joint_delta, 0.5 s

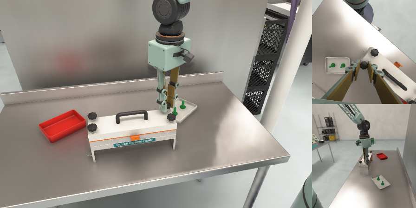R joints 45 23 118 0 39 -167, 468 -446 1015, 0 0 -100, 85 52 0, 30. Torso joints 80. Base. Camera 674 233 1505, -19 -80 -57, -97 23 1

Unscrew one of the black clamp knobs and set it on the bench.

R500493496499510493470 B500500500
